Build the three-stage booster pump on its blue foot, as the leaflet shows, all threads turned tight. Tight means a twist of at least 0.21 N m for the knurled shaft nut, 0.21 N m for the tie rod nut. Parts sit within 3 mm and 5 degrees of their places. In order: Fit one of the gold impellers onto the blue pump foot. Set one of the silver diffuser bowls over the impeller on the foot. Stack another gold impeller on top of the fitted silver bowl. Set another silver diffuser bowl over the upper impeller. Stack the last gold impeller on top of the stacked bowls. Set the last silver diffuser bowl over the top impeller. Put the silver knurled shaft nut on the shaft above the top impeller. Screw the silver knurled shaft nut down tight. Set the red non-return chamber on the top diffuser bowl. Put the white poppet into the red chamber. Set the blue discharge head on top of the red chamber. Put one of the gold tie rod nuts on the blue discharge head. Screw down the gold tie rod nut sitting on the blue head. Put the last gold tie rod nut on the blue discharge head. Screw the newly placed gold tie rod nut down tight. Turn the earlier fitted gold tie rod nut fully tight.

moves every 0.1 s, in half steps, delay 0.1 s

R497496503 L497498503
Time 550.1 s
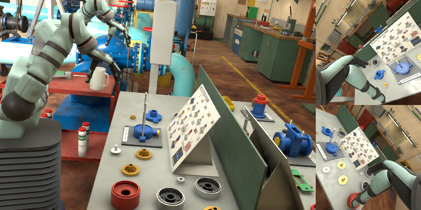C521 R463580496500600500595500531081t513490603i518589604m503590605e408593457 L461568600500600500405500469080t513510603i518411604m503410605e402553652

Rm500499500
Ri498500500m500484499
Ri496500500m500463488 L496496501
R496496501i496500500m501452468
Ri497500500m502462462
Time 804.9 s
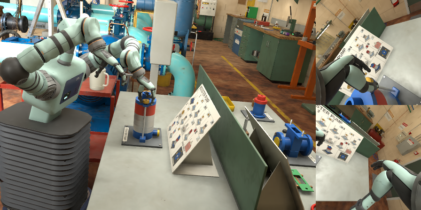C521 R466587519500600500589500454081t513477596i518600597m503601598e389578496 L502621565500600500405500530021t513485604i513438605m506464562e470575647

L500498554t493494500i500499500
L482498548t492489500
L464498522t497494500
L454496494t500499500
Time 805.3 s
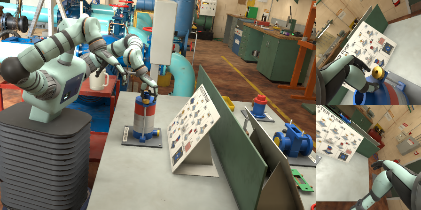C521 R466587519500600500589500454081t513477596i518600597m503601598e390578496 L502622575500600499405500530022t512485604i513437605m506464562e472573657

L461496468
L476496452
L494496448t501501500i502507500
L514496457i503512500
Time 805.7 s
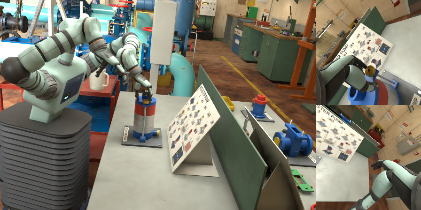C521 R467587519500600500589500454081t513477596i518600597m503601598e389579495 L496621570500600499405500530026t512484604i511427605m506464562e469571652

L533496486
L541498513i500501500
L536498538
L520496553
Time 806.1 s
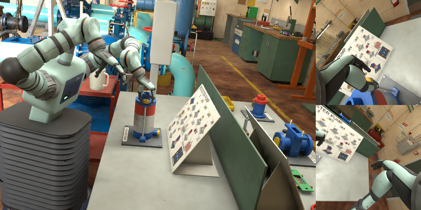C521 R466587519500600500589500454081t513477596i518600597m503601598e389578496 L502621565500600500405500530021t513485605i513438605m506464562e470575647

L500498557t493495500
L482498548t492490499
L464498519
L454496491t500498500
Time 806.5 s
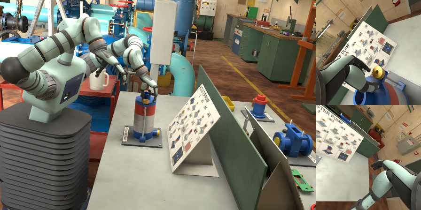C521 R466587519500600500589500454081t513477596i518600597m503601598e390578496 L502622575500600499405501530022t513486605i513437605m506464562e473573658

L461496468t501500500
L476496452t501501500
L494496448
L513496459i503512500
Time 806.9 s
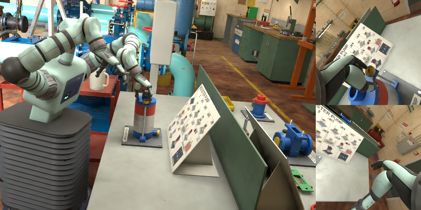C521 R467587519500600500589500454081t513477596i518600597m503601598e389579495 L496621569500600499405500530026t512484604i510427605m506464562e470572652

L533496486
L543498514i500501500
L536498538
L520496553
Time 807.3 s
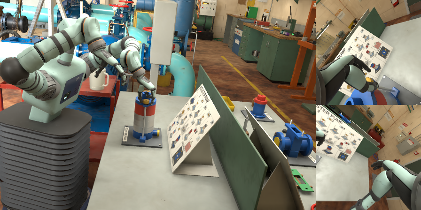C521 R466587519500600500589500454081t513477596i518600597m503601598e389578496 L502621565500600500405500530021t513485604i513439605m506464562e470575647

L500498557t493495500i500499500
L484498544t491490500
L477498503t497495500
L478496467t500499500
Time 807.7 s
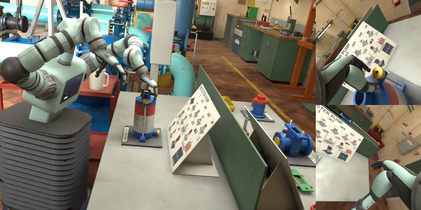C521 R466587519500600500589500454081t513477596i518600597m503601598e390578496 L503621574500600499405501530022t513485605i513437605m506464562e473573657

L485496469
hold
L498498504
hold
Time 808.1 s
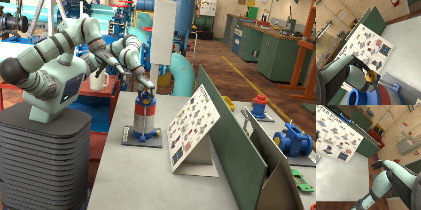C521 R466587518500600500589500454081t513477596i518600597m503601598e389579495 L500621569500600500405500530021t512484605i513437605m506464562e471573652

hold
hold
L496496498
hold
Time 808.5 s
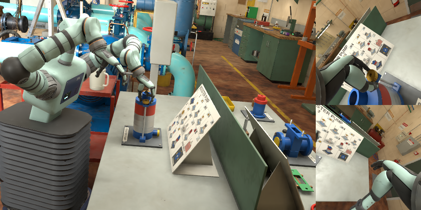C521 R466587519500600500589500454081t513477596i518600597m503601598e389578496 L500622570500600499405500530021t512484605i513437605m506464562e471573652

hold
hold
L507498528e504496517
L510496546503500500500
